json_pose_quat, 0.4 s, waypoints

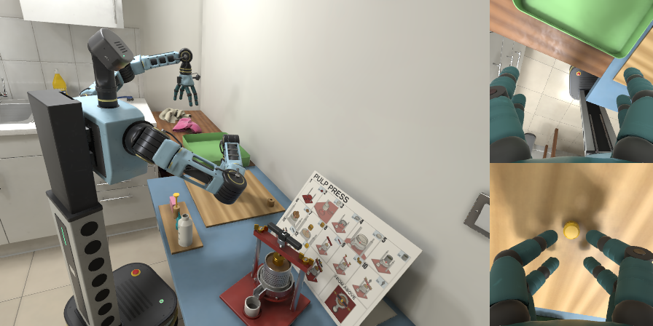R 450 -217 840, 0 0 -100, -99 13 0, 30, tips 19 -23 131, 19 24 131, -19 23 131, -19 -23 131. L 536 199 1132, 0 0 -100, 0 -100 0, 112, tips 19 66 131, 19 -66 131, -19 -66 131, -19 66 131. Base. Camera -354 -947 1508, 70 56 -45, 66 -75 10
{"right": {"position": [0.450, -0.217, 0.840], "rotation": [0.001, 0.658, -0.753, 0.001], "gripper": 0.030, "thumb": [0.019, -0.023, 0.131], "index": [0.019, 0.024, 0.131], "middle": [-0.019, 0.023, 0.131], "ring": [-0.019, -0.023, 0.131]}, "left": {"position": [0.536, 0.199, 1.132], "rotation": [0.000, -1.000, 0.000, 0.001], "gripper": 0.112, "thumb": [0.019, 0.066, 0.131], "index": [0.019, -0.066, 0.131], "middle": [-0.019, -0.066, 0.131], "ring": [-0.019, 0.066, 0.131]}, "base": [0.000, 0.000, 0.000]}

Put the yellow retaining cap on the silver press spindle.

{"right": {"position": [0.450, -0.217, 0.824], "rotation": [0.001, 0.660, -0.752, -0.001], "gripper": 0.016, "thumb": [0.019, -0.014, 0.131], "index": [0.019, 0.017, 0.131], "middle": [-0.019, 0.013, 0.131], "ring": [-0.019, -0.016, 0.131]}, "left": {"position": [0.537, 0.200, 1.131]}, "base": [0.000, 0.000, 0.001]}
